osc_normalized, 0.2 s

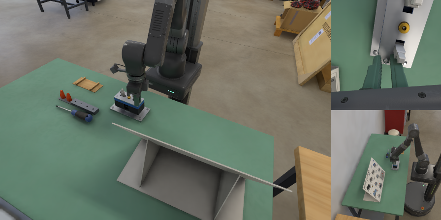R 401 3 92, 0 0 -100, -95 -32 0, 13. Base. Camera 852 330 612, -64 -28 -71, -46 88 7

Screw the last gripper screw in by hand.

[-0.003, 0.001, 0.001, 0.000, 0.001, 0.020, 1.00, 0.000, 0.000, 0.000]
